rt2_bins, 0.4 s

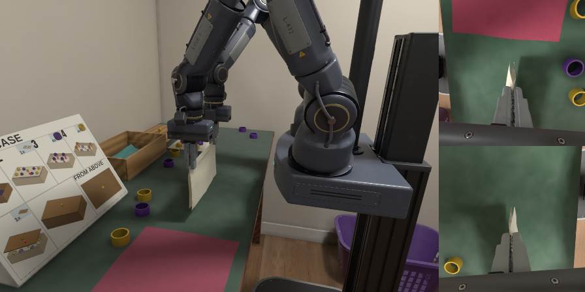R 392 -25 172, 0 1 -100, -100 0 0, 2. L 391 199 172, -1 0 -100, 100 0 -1, 2. Base. Camera 143 874 464, 23 -92 -32, -97 -25 2

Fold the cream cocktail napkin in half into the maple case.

0 161 110 151 128 128 128 254 162 111 151 128 128 128 255 128 128 128
